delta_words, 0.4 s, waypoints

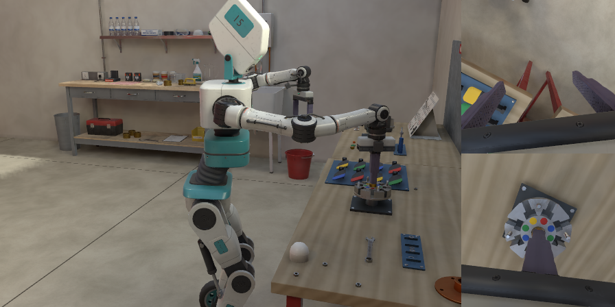R 536 551 1644, 0 100 0, 100 0 -5, 0. L 367 462 2326, 1 100 0, -36 0 93, 128. Base. Camera 651, 0 26 97, 100 1 0

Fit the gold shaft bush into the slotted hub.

R left 44 up 36 near 26 tipaway 0 open 1 L right 42 down 27 near 63 ccw 13 tipleft 1 close 40 B500500500
